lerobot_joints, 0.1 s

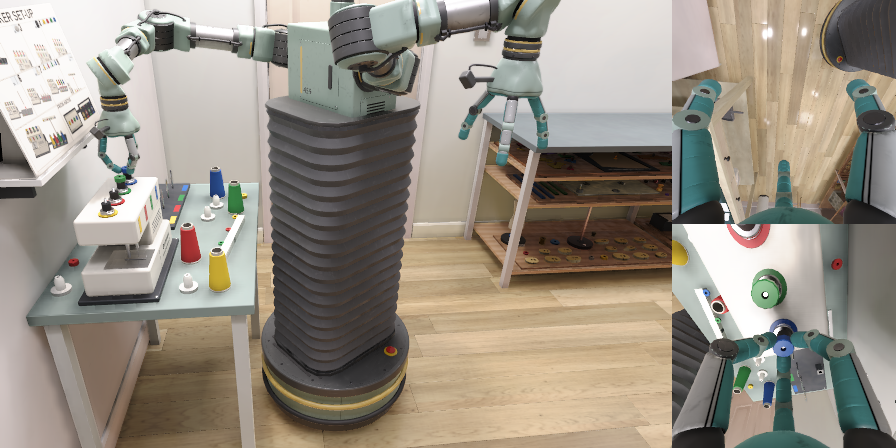R joints 100 30 -111 82 128 -91 155, 575 -195 253, 0 0 -100, 17 -99 0, 19, tips 0 -18 145, 15 8 146, -15 8 146. L joints 107 24 64 110 23 127 86, 164 587 440, 0 0 -100, 0 -100 0, 142, tips 0 82 147, 71 -41 147, -71 -41 147. Torso joints 399. Base. Camera 956 997 698, -61 -65 -46, -74 67 3
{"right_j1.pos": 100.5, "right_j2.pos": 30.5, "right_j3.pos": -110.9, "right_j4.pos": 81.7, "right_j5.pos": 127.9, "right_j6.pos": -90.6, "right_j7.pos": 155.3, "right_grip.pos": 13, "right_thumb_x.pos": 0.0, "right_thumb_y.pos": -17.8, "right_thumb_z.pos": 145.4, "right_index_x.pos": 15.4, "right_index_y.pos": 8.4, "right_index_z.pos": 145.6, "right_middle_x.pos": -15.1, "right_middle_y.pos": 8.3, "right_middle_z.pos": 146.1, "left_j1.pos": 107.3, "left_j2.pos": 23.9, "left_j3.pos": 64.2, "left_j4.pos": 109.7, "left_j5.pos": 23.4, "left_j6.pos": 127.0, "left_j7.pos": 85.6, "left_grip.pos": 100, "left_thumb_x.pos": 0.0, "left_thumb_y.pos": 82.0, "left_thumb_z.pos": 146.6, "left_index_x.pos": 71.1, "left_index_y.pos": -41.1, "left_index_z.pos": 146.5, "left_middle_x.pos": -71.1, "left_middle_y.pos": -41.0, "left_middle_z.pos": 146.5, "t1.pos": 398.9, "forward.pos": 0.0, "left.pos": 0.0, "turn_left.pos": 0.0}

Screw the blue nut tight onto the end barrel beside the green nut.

{"right_j1.pos": 99.7, "right_j2.pos": 30.7, "right_j3.pos": -109.4, "right_j4.pos": 81.6, "right_j5.pos": 127.6, "right_j6.pos": -92.0, "right_j7.pos": 148.7, "right_grip.pos": 4, "right_thumb_x.pos": 0.0, "right_thumb_y.pos": -17.9, "right_thumb_z.pos": 145.5, "right_index_x.pos": 15.9, "right_index_y.pos": 8.4, "right_index_z.pos": 145.6, "right_middle_x.pos": -15.1, "right_middle_y.pos": 8.8, "right_middle_z.pos": 146.1, "left_j1.pos": 107.3, "left_j2.pos": 23.9, "left_j3.pos": 64.2, "left_j4.pos": 109.7, "left_j5.pos": 23.4, "left_j6.pos": 127.0, "left_j7.pos": 85.5, "left_grip.pos": 100, "left_thumb_x.pos": 0.0, "left_thumb_y.pos": 82.0, "left_thumb_z.pos": 146.6, "left_index_x.pos": 71.1, "left_index_y.pos": -41.1, "left_index_z.pos": 146.5, "left_middle_x.pos": -71.1, "left_middle_y.pos": -41.0, "left_middle_z.pos": 146.5, "t1.pos": 399.0, "forward.pos": 0.0, "left.pos": 0.2, "turn_left.pos": 0.0}
